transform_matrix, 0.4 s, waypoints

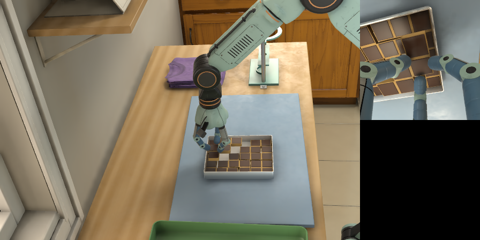R 503 94 949, 0 -2 -100, 82 -57 1, 26, tips 0 -22 146, 17 11 146, -18 11 146. Base. Camera 201 1163 1868, 28 -76 -59, -96 -27 -12
matrix: 0.568 0.823 -0.002 0.503 0.823 -0.568 -0.016 0.094 -0.014 0.007 -1.000 0.949; gripper: 0.026; thumb: 0.000 -0.022 0.146; index: 0.017 0.011 0.146; middle: -0.018 0.011 0.146
base: 0.000 0.000 0.000

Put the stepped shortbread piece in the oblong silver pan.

matrix: 0.568 0.823 -0.007 0.490 0.823 -0.568 -0.022 0.047 -0.022 0.007 -1.000 0.933; gripper: 0.011; thumb: 0.000 -0.014 0.143; index: 0.008 0.005 0.141; middle: -0.009 0.005 0.142
